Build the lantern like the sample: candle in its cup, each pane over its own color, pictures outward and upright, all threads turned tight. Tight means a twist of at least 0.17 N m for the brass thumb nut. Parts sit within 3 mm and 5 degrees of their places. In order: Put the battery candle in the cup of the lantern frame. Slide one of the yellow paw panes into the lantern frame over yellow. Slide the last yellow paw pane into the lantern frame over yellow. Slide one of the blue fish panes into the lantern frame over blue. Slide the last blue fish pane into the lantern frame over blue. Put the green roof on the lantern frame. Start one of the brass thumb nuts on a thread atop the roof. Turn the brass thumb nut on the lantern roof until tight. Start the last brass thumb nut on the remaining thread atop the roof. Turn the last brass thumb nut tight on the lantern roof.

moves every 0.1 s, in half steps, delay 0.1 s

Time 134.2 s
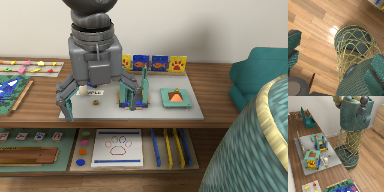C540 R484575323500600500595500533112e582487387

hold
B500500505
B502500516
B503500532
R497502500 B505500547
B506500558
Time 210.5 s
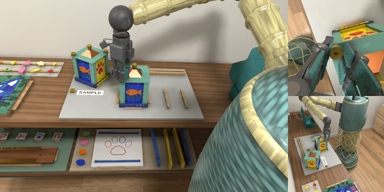C540 R485621422500600501546500589020e596536461

R500500500500534500500
R500500500502538499500
R500502500502542499500
R500502500500564500500
R500502500500590500500
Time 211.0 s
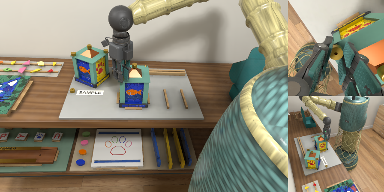C540 R485621422500600501570499572020e596534460

R500502500500604500500
R502502499500608500500
R502502499500608500500
R500502500500606500500
R500502500499606498500
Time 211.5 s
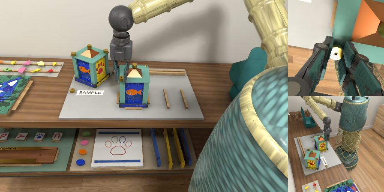C540 R485621422500600501597501478020e595524455

R500502500499608498500
R502502499502608499500
R502500499502610499500e486450465
R502500499502612499500
R500500500500612500500
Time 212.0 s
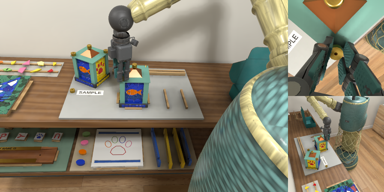C540 R485621422500600500543500410020e592515449

R500500500500612500500
R502500499502612499500
R502500499502612499500e475444446
R502500499502612499500
R500500500502612499500
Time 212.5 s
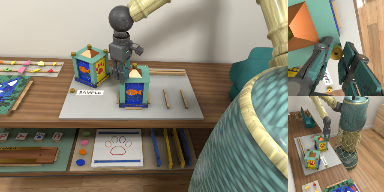C540 R485621422500600500443500418020e588502438

R500500500499612498500e465444434
R500500500499612498500
R502500499502614499500
R502500499503614498500
R500500500500612497500
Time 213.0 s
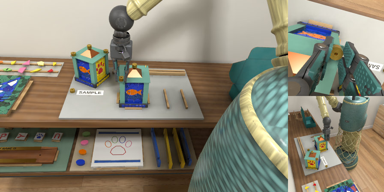C540 R485621422499600500400499508020e579488421

R500500500500610497500
R500500500502612499500
R500500500502588499500
R500500500502542499500
R500500500502510499500
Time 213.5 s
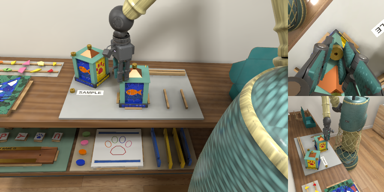C540 R485621422500600500451500587020e568479402

hold
hold
R500500500500492500512
R502500499500482500500e512506523
R502500499500472500500e524514542
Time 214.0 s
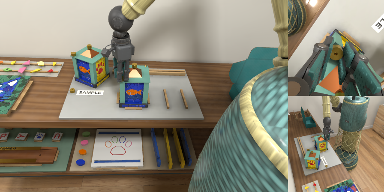C540 R485621422500600500453500588020e568478401

R500498500500464500500e537524562
R500498500500444500500e543536578
R500498500500424500500
R500500500500412500500
R499500498500400500500
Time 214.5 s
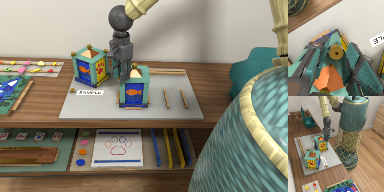C540 R485621422500600501420500559032e577485417

R499500498500392500500
R500500500500390500500
R500500500500390500500
R499500498500388500500
R499500498498388501500
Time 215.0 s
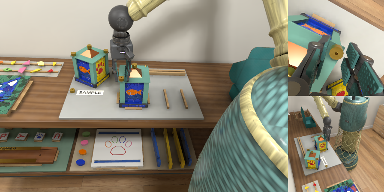C540 R485621422500600501406501466032e586498435

R500502500497390500500e520550547
R500502500500390500500
R499500498500388500500
R500500497500388500500
R502500499500390500500
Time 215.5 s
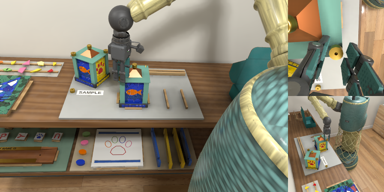C540 R485621422500600501482501402032e592512447

R500500500500390500500
R500500500500392500500
R500500500500394500500
R500500500500394500500
R499500498500394500500
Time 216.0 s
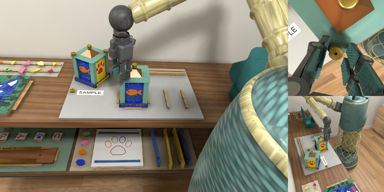C540 R485621422500600501574501433032e595524455

R499500498500394500500
R499500498500394500500
R500500500502394499500
R500500500500398500500
R502502499499422498500e498506501
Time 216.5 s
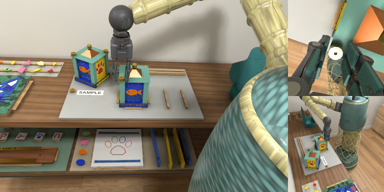C540 R485621422500600501597500525032e596533459

R500502500500452500468
R499500498500484500500
R499500498500508500500
R500500500502526499500
R500500500502536499500
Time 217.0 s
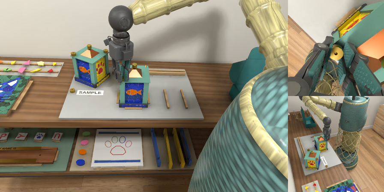C540 R485621422500600500582500558020e596534460

R500500500500538500500
R500500500500542500500
R500502500500566500500
R502502499500592500500
R502502499500604500500
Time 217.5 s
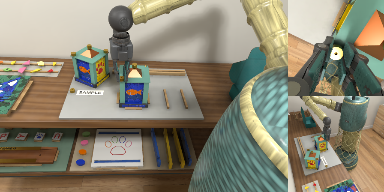C540 R485621422500600500598500519020e595530458

R502502499500606500500
R502502499502606499500
R500502500502606499500
R500502500500606500500
R502500499500606500500
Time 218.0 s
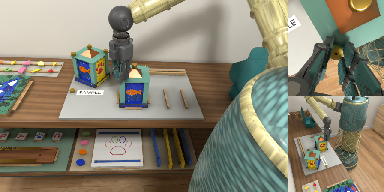C540 R485621422500600501571501429020e593520453

R502500499500606500500
R502500499500606500500
R502500499500606500500
R502500499500606497500
R502500499500606497500
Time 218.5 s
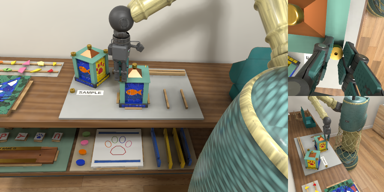C540 R485621422499600500480500402020e591509445

R502500499502606499500e474446449
R502500499502606499500
R502500499502606499500
R502500499502606499500e469446436
R502500499502604499500
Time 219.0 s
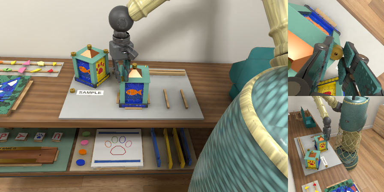C540 R485621422500600500407500463020e585496432

R500500500502606499500
R500500500502606499500e458452424
R500500500500606500500
R500500500500600500500
R500500500502566499500
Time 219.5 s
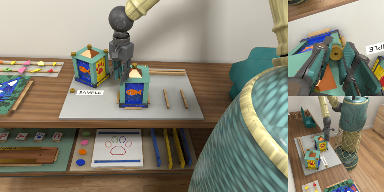C540 R485622422500600500417499555022e576484415

hold
R500500500500504500500
hold
R500500500500508500500
R500500500500546500500e477484460
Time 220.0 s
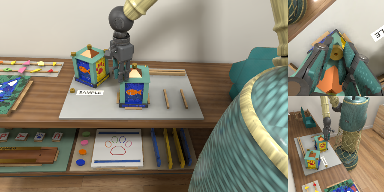C540 R485622422500600501437500577020e572481408

R500500500500580500500
R500498500502562499500
hold
hold
hold
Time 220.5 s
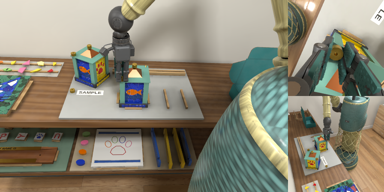C540 R485622422500600501471499596021e567478399

R500498500500502500515
hold
hold
hold
R499494498e509500506
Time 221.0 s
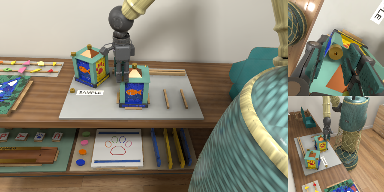C540 R485621422500600501472499596036e567478399

R499480498e523500518
R488472504500498500500e522504523
R468472511500492500500
R439488518500474500500
R409510525500450500500e468566581
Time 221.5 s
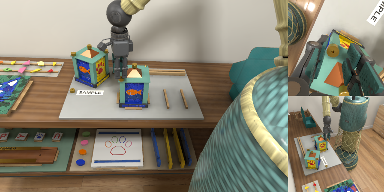C540 R482616423500600501470499595036e570478403

R397530532500432500503e455592601
R394540539500420500500e445598586
R394540535500414500500e436600568
R392540529501412502500e435602556
R393544530500412503500e433604548
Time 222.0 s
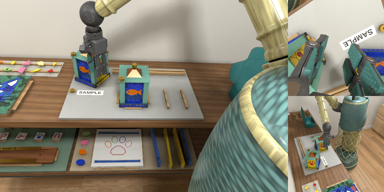C540 R453624433501600500415501553039e554506426

R397550532500412503500
R401560531501412502500
R408570527501412502500
R426576521501426502500
R450578513500450503500
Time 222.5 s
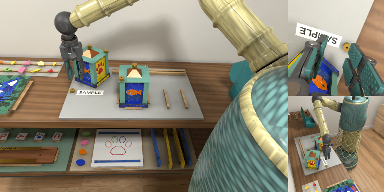C540 R429637440501600500402502483039e539530433

R472564506500472503500
R490544503502488503500
R499524498
hold
R499500498500500500500
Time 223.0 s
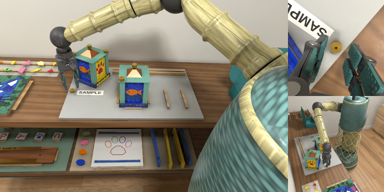C540 R422652442500600501409501459039e532545435

hold
hold
R500516500
R498532501
R498538501
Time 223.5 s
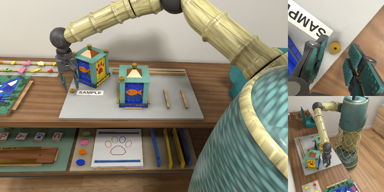C540 R422653442500600501409501459039e531545435

R498532501500500500461
R500516500
R502504499
hold
R500498500
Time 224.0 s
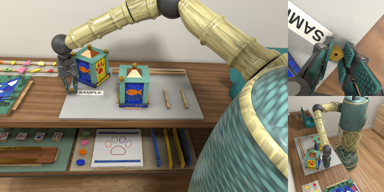C540 R422660443501600501409501459020e530549435

R500486500
R500468500e504478495
R499438498e510462493
R499412498e517452492
R502392499e520446493
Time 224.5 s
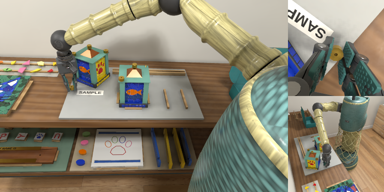C540 R422653443500600501409500459020e531545434

R504386499500496500500e525444494
R522390503500476500500e541444504
R544404505499452498500e557452520
R562430509499428498500e571466534
R567456510499412498500e574482542
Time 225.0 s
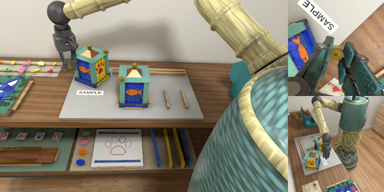C540 R426625443500600501418501443020e541530435

R566474508499406498500e571496544
R563482508499404498500e571504544
R566488508499404498500e570510543
R566492508499404498500e571512542
R566494508500404500500e567516540
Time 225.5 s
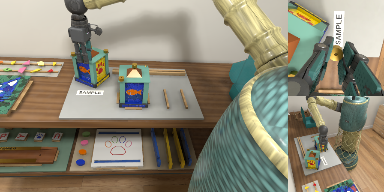C540 R444617445500600501489501401020e561528446

R566494508499404498500e568516537
R566494508499404498500
R566494508499404498500
R566494508500404500500
R565494506500404500500
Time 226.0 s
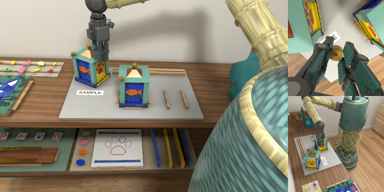C540 R464615448500600501577500436020e584534457

R565494506499404498500
R566494508500404497500
R566494508499404498500
R566494508500404500500
R563494508500404500500
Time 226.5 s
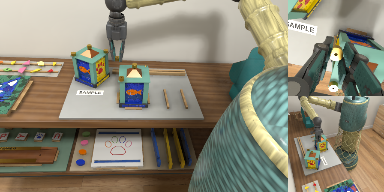C540 R480614450500600501599500511020e599538462

R565494506502404499500
R568494507500406497500
R570496507499410498500
R572504509499426498500
R569510508500446500500
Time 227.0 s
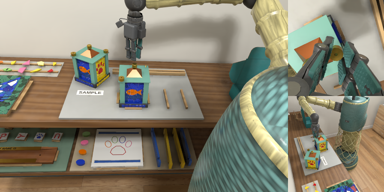C540 R498612452500600500555500584020e618545465

R546516505502470499500
R520518500
R502514499499498498500
hold
R500498500500500500500
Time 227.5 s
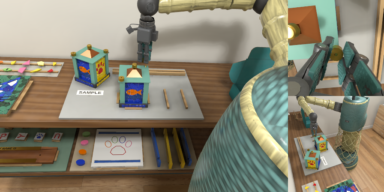C540 R508616453500600500531500595020e628549466

hold
R500500497
R508508494
R518516491
R517520492
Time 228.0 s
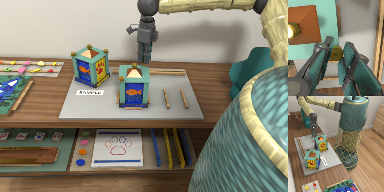C540 R509617453500600500531499595020e629549465

R508518497
R499512498
hold
hold
hold
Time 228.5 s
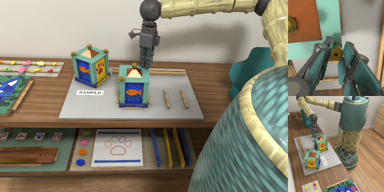C540 R511621452500600500531500595020e630551466

R500504500
R500508500500508500500
R500506500500544500500e500502500
R500504500500582500500
R500504500500600500500
